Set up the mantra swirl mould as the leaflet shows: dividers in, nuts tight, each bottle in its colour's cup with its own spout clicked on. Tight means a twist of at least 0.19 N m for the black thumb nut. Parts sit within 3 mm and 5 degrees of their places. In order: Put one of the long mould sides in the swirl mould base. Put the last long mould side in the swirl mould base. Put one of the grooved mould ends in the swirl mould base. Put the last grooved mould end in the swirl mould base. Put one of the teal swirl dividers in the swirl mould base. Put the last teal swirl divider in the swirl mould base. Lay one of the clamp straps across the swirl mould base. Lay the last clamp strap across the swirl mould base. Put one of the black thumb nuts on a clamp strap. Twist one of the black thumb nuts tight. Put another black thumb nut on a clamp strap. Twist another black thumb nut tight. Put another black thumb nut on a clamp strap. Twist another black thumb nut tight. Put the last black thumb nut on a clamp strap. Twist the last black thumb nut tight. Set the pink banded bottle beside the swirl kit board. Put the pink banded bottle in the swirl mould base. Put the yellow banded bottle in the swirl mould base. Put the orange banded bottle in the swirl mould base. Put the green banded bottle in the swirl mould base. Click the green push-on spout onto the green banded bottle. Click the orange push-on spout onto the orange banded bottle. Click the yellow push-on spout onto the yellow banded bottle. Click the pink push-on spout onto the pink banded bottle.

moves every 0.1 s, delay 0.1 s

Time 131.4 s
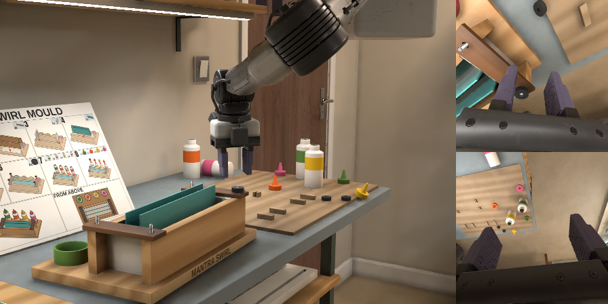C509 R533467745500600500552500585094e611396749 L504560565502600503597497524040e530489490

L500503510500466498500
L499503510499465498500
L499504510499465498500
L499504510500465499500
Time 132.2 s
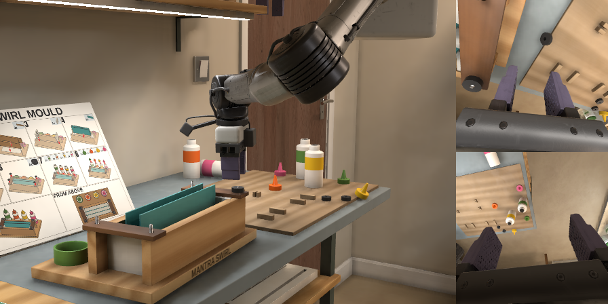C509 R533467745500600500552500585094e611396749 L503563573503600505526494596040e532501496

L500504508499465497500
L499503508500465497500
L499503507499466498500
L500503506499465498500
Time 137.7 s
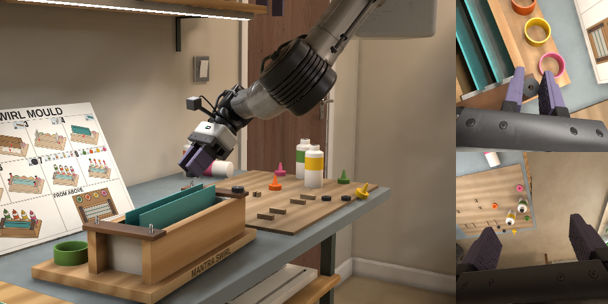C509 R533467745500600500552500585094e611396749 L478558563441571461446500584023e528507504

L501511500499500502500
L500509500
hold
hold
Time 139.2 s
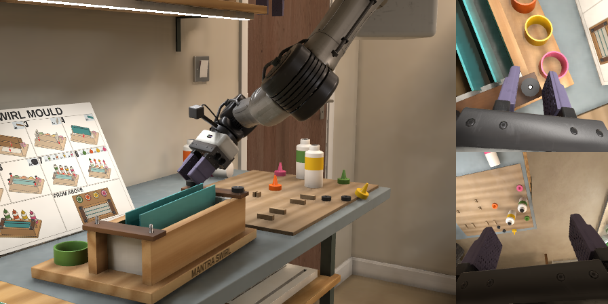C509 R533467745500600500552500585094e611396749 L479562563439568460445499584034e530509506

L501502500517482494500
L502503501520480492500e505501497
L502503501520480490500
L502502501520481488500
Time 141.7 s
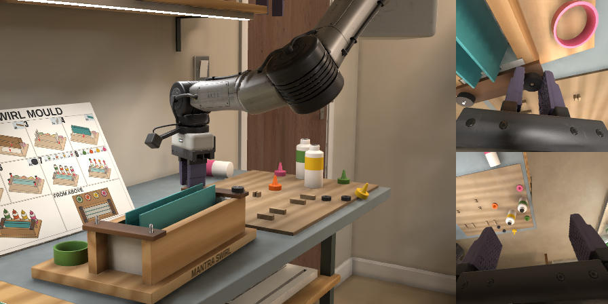C509 R533467745500600500552500585094e611396749 L481566564500600501457499590023e531505501

L500500501500551500500
L500500501500551500500
L500500501500552500500
L500500501500552500500e489487499
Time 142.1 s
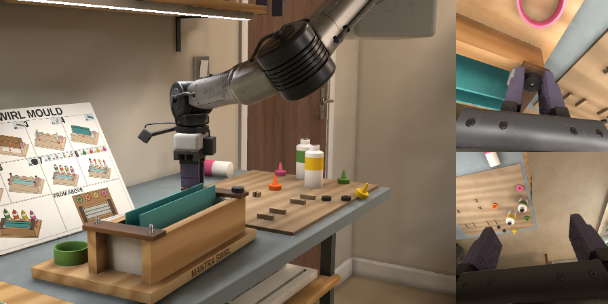C509 R533467745500600500552500585094e611396749 L481566564500600501533499594023e527499499

L500500502500551500500
L500500502500552500500
L500500502500552500500
L500500502500552500500
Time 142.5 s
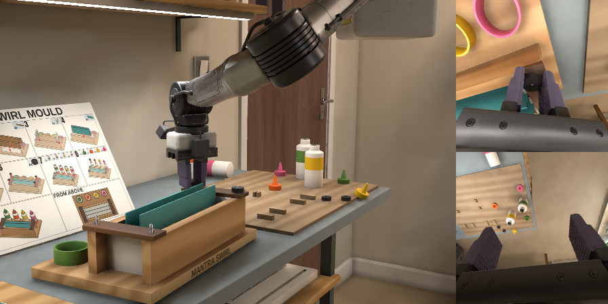C509 R533467744500600500552500585094e611396749 L481566564500600500590500543023e523494499

L501500502500552500500
L501500502500552500500
L501500502500552499500e491488501
L501500502500552499500
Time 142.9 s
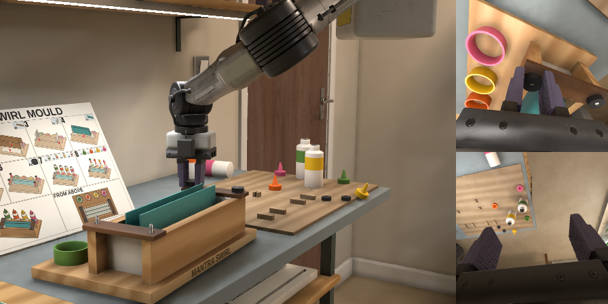C509 R533467745500600500552500585094e611396749 L480566564500600499594500467023e520490499

L502500502500551499500
L502500502500551499500
L502500502500552499500
L502500502500552499500
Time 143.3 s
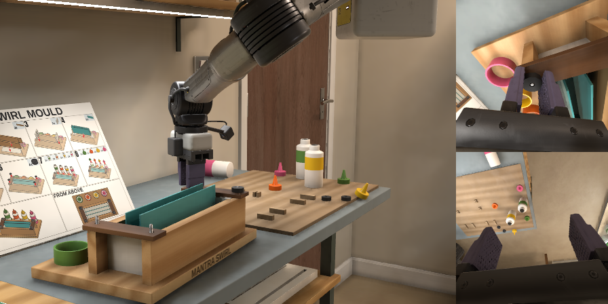C509 R533467745500600500552500585094e611396749 L480566564500600499543499410023e516486499

L502500501500552499500e491488502
L502500501500550499500
L502500501500540499500
L502500501500529499510
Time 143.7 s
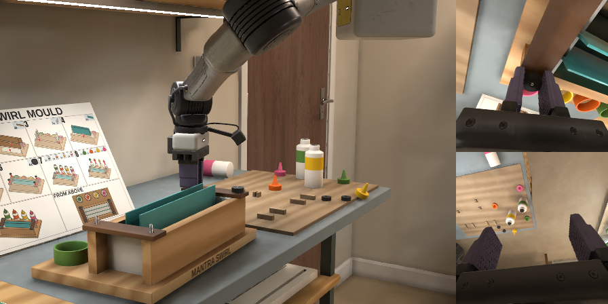C509 R533467745500600500552500585094e611396749 L480566564499600500467499406023e513481500

L502500500500516500508
hold
L502500500500501499500
hold
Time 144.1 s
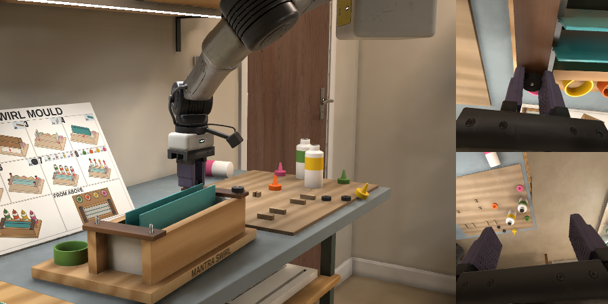C509 R533467745500600500552500585094e611396749 L480566564499600500443499418023e512480500

hold
L500499500500497500500
L500499500500488500500
L500500500500477500500
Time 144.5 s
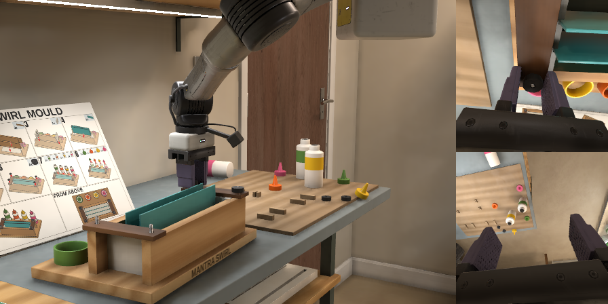C509 R533467745500600500552500585094e611396749 L481566564500600500443500417031e512480500

L500501500500464500500
L500501500499454500500
L500500500499450500500
L500500500500449500500e505507499
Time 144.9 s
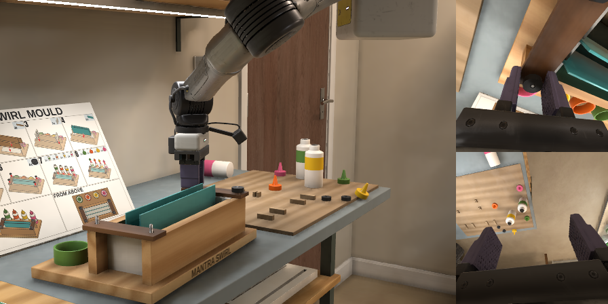C509 R533467745500600500552500585094e611396749 L481566564500600499491500400031e514483500

L500500500500448500500
L499499500500449500500
L500500500500449500500
L500500500500449500500
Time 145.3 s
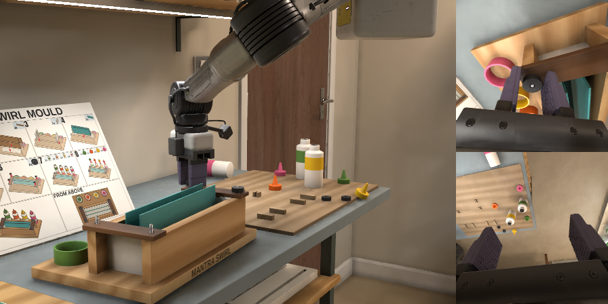C509 R533467745500600500552500585094e611396749 L481566564501600500556499417031e517487499

L500500500500449500500
L501500500499449500500
L501501500499448500500
L500501501500449500500e506508500
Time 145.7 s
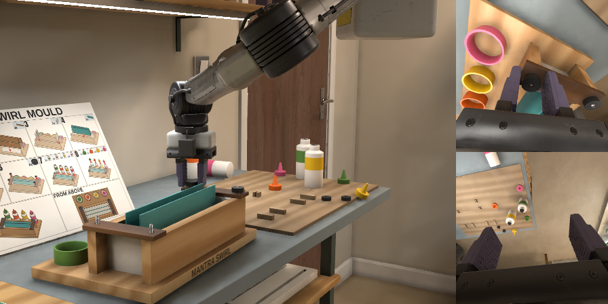C509 R533467745500600500552500585094e611396749 L481566564501600500600499490031e521491499

L500500500500449500500
L499499500500449500500
L500500501500449500500
L500501500500449500500
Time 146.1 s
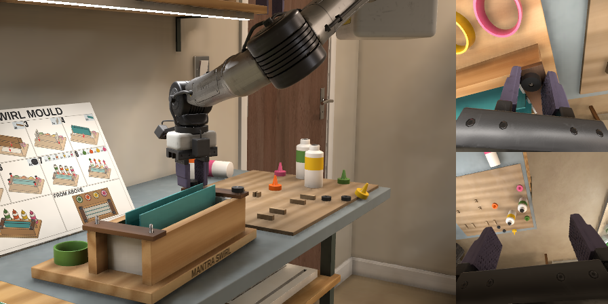C509 R533467745500600500552500585094e611396749 L481566564501600501578499563031e524496499

L500500500499449500500
L500500500499449500500
L500500500500448501500e507509502
L500501500500449500500
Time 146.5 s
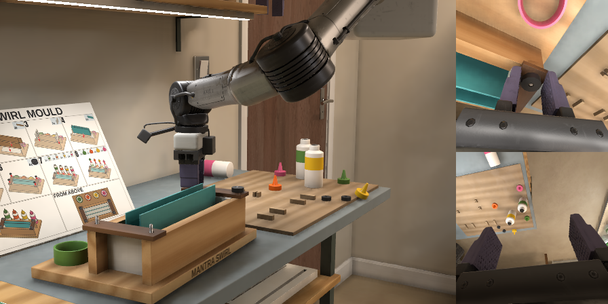C509 R533467745500600500552500585094e611396749 L481566564500600500511500599031e528501500

L500500500500449500500
L500500501500449500500
L500500500500449500500
L500500500500449500500
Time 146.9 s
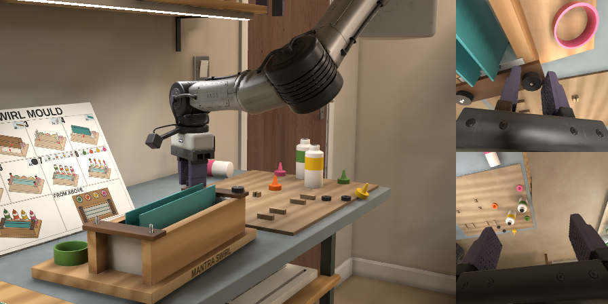C509 R533467745500600500552500585094e611396749 L481566564500600500438500578031e531506501

L500500500500449500500e509512505
L500500500499450500500
L500500499499459500500
L501501500500471500483
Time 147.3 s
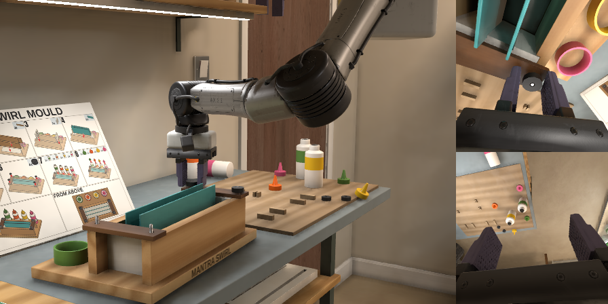C509 R533467745500600500552500585094e611396749 L481566564500600500401500512031e535512504

L500500500500483501500
L500500501500493501500
hold
hold
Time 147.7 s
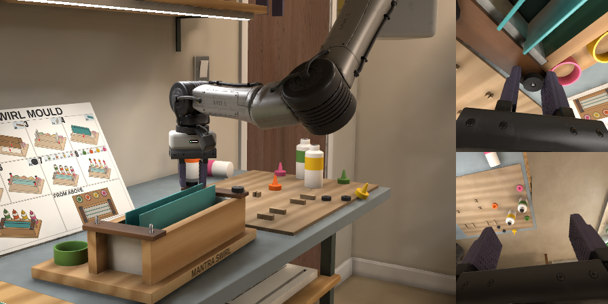C509 R533467745500600500552500585094e611396749 L481566564499600500402499482031e538515506

hold
L501500500
hold
hold
L501500500500512499500
